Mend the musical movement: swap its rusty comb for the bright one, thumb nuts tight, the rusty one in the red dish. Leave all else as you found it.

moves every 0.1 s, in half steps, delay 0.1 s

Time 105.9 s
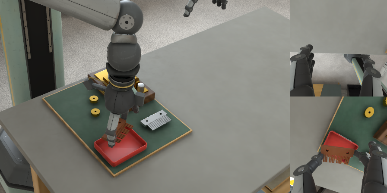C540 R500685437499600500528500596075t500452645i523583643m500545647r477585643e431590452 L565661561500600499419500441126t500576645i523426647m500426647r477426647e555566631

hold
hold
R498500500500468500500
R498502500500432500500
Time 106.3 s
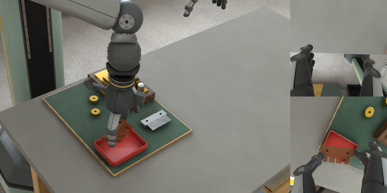C540 R500685437500600500528500596075t500452645i523583643m500545647r477585643e431590452 L565661561500600499419500441126t500576645i523426647m500426647r477426647e555566631

R500504500501406498500e511480510
R500504500501394498500
R500504498500392500500
R500506500500392500500
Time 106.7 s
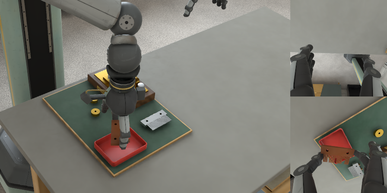C540 R500686437500600500465500594075t500452645i523583643m500545647r477585643e432586453 L565661561500600499419500441126t500576645i523426647m500426647r477426647e555566631

R500506500500388498500e512498507
R498506499500388498500e504506501
R498506499502390500500e504510501
R500504500500390500500e507512502
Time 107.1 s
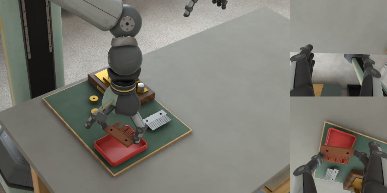C540 R501688437500600499407500537075t500452645i523583643m500545647r477585643e434584455 L565661561500600499419500441126t500576645i523426647m500426647r477426647e555566631

R500504500500390498500e509508504
R500504500500388498500e509506504
R500504500500388500500e509510504
R500506500502392500500e507512502
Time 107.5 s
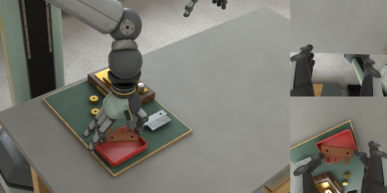C540 R501690436500600500410500456075t500452645i523583643m500545647r477585643e434585455 L565661561500600499419500441126t500576645i523426647m500426647r477426647e555566631

R500506498502400500500
R498508500500414498500
R500514500500448498500
R498522500500482500500
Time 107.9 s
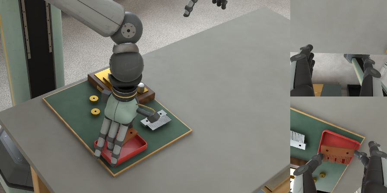C540 R502692436500600500464500407075t500452645i523583643m500545647r477585643e436585456 L565661561500600499419500441126t500576645i523426647m500426647r477426647e555566631

R498528500
R498524500
R496514501
hold
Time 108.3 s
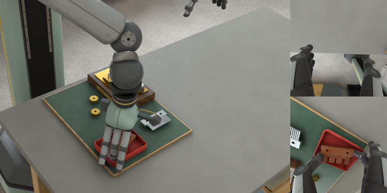C540 R502697436500600500471500404075t500452645i523583643m500545647r477585643e438589457 L565661561500600499419500441126t500576645i523426647m500426647r477426647e555566631

hold
Rt500506500i500499500m500491500r500503498
Rt500502500m500497500r500501499
Rt500499500i500501500m500501500r500501500
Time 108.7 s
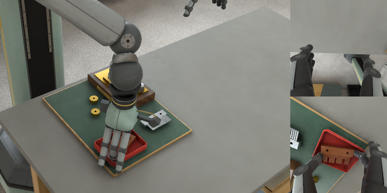C540 R502698436500600500471500404075t500452645i523582644m500545647r477585643e438589456 L565661561500600499419500441126t500576645i523426647m500426647r477426647e555566631

Ri500501500
Rt500499500m500501500r500502499
Rt500498500
Rt500496500i500502499m500504500r500503498
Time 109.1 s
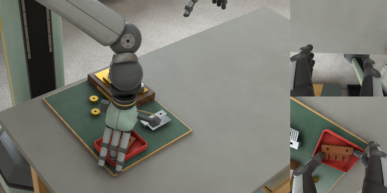C540 R502698436500600500471500404078t500451645i523583644m500547647r477585642e437589456 L565661561500600499419500441126t500576645i523426647m500426647r477426647e555566631

Rt500497500i500509494r500508495
Ri500510493r500510493
Ri500510493r500508494
Ri500512491r500511492
Ri500510492
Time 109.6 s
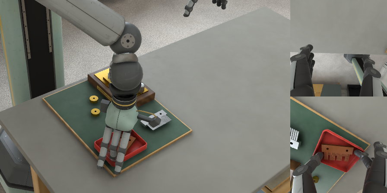C540 R502698436500600500471500404083t500448645i523593637m500550647r477592638e437589456 L565661561500600499419500441126t500576645i523426647m500426647r477426647e555566631

R498498500
Ri500504497r500504496
R496494501r500504497
R496478501i500501499
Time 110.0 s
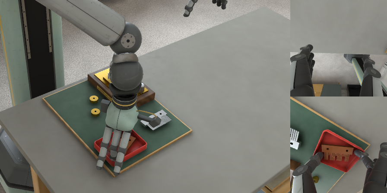C540 R502698436500600500471500404084t500448645i523602629m500550647r477597634e438589456 L565661561500600499419500441126t500576645i523426647m500426647r477426647e555566631

R498460500500504500500
R498450500500532500500r500504496
R497448503500564500500i500503497r500504496
R501446504500588500500i500504496
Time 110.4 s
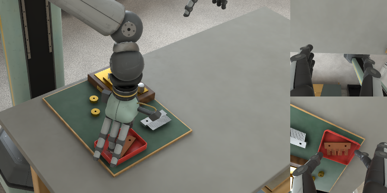C540 R502689436500600500456500410084t500448645i523599632m500550647r477599633e436585456 L565661561500600499419500441126t500576645i523426647m500426647r477426647e555566631

R506450509500600500500i500504496
R513464519500604502500
R522478531500604502500
R531490540500606500500e531518517
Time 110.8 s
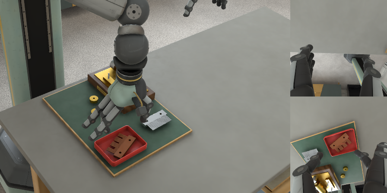C540 R505680439500600500407500464084t500448645i523599632m500550647r477598633e435584455 L565661561500600499419500441126t500576645i523426647m500426647r477426647e555566631

R534496545500606500500e537510524
R537498546500606500500e540506529
R537498546498604500500e541504533
R537498546498604500500e542502537
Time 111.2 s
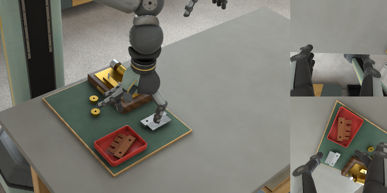C540 R513680449500600500409500542084t500448645i523599632m500550647r477598633e441586459 L565661561500600499419500441126t500576645i523426647m500426647r477426647e555565631

R537498546500606500500e540502537
R536500543500606500500e540510537
R533504539500604500500e538516536
R525514535500604500500e533522531
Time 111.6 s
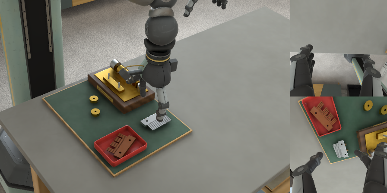C540 R522680458500600500466500594084t500448645i523599632m500550647r477598633e449587467 L565661561500600499419500441126t500576645i523426647m500426647r477426647e555565631

R520524528500604500500e527528526
R510532516500594500500e518536514
R502536508500582500500e513534511
R499530502500560500500e510524506
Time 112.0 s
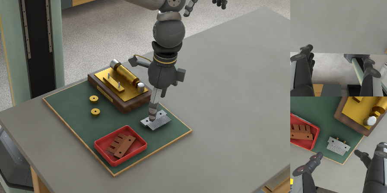C540 R526686463500600500538500592084t500448645i523599632m500550647r477598633e454593471 L565661561500600499419500441126t500576645i523426647m500426647r477426647e555566631

R496520501500540498500e503518503
R496510499500520498500e503512503 Le501502498
R496504501500506500500
hold
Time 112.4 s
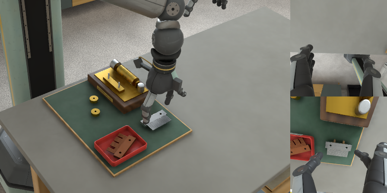C540 R526691463500600500561500579084t500448645i523599632m500550647r477598633e455596471 L565662561500600499419500441126t500576645i523426647m500426647r477426647e555565631

hold
hold
hold
R496514501
R499528502
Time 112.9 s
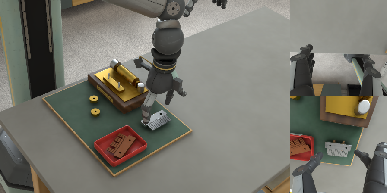C540 R526690463500600500561500580084t500448645i523599632m500550647r477598633e455596472 L565661561500600499419500441126t500576645i523426647m500426647r477426647e555566631

R499530504
R498522500
R496520501
R496518501
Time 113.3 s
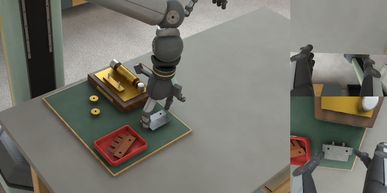C540 R526696463500600500561500580084t500448645i523599632m500550647r477598633e456600473 L565661561500600499419500441126t500576645i523426647m500426647r477426647e555566631

hold
hold
Rt500502500i500504497m500499500
Rt500505500m500495500
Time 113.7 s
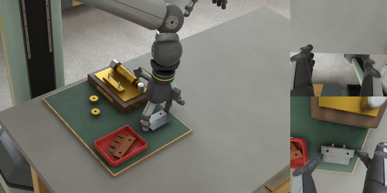C540 R526699463500600500561500580084t500448645i523599632m500550647r477598633e456602473 L565661561500600499419500441126t500576645i523426647m500426647r477426647e555566631

hold
Rm500495500
Rt500499500m500498500
Rt500502500i500498501m500493500r500503498
Rt500506500i500494505m500487499r500499501
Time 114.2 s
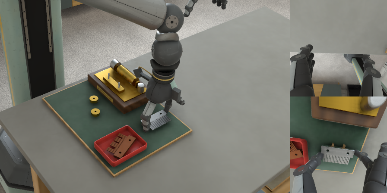C540 R526699463500600500561500580078t500451645i523602629m500547647r477598633e456602473 L565661561500600499419500441126t500576645i523426647m500426647r477426647e555566631

Rt500507500i500494505r500495504
Rt500509500i500494505m500488499r500493506
Rt500510499i500494505r500493506
Ri500493505r500494504
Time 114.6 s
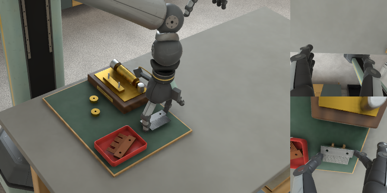C540 R526699463500600500561500580076t500451645i523597634m500544646r477596635e456602473 L565661561500600499419500441126t500576645i523426647m500426647r477426647e555566631

Ri500493504
Ri500493504m500487499r500496502
R496496501t500508500i500493504r500495503
R496480501i500493504r500494503
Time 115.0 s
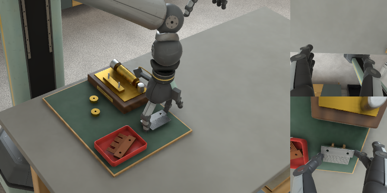C540 R526699463500600500561500580075t500452645i523588640m500545646r477589640e456602473 L565661561500600499419500441126t500576645i523426647m500426647r477426647e555566631

R498458500500496500500i500493504r500494503
R498434500500478500500
R491420506500456500500i500496502r500496502
R474428529500432500500r500496502
